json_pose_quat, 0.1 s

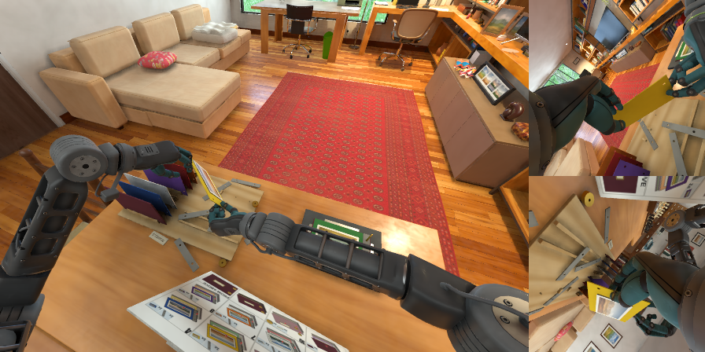R 490 269 161, 69 69 -21, -71 63 -31, 0, tips 15 39 123, 24 51 124, 7 52 125, -10 43 56. L 509 389 253, 37 2 -93, -77 57 -30, 20, tips 15 -29 124, 24 -65 126, 6 -64 125, -10 -40 66. Base. Camera 233 29 668, 62 24 -75, 36 -93 0
{"right": {"position": [0.490, 0.269, 0.161], "rotation": [0.612, -0.408, 0.662, 0.142], "gripper": 0.000, "thumb": [0.015, 0.039, 0.123], "index": [0.024, 0.051, 0.124], "middle": [0.007, 0.052, 0.125], "ring": [-0.010, 0.043, 0.056]}, "left": {"position": [0.509, 0.389, 0.253], "rotation": [0.174, -0.458, 0.868, -0.078], "gripper": 0.020, "thumb": [0.015, -0.029, 0.124], "index": [0.024, -0.065, 0.126], "middle": [0.006, -0.064, 0.125], "ring": [-0.010, -0.040, 0.066]}, "base": [0.000, 0.000, 0.000]}

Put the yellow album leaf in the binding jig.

{"right": {"position": [0.499, 0.234, 0.193], "rotation": [0.628, -0.446, 0.628, 0.111], "thumb": [0.017, 0.052, 0.118], "index": [0.022, 0.045, 0.122], "middle": [0.005, 0.045, 0.121]}, "left": {"position": [0.509, 0.431, 0.240], "rotation": [0.132, -0.511, 0.848, -0.054], "thumb": [0.015, -0.030, 0.124]}}
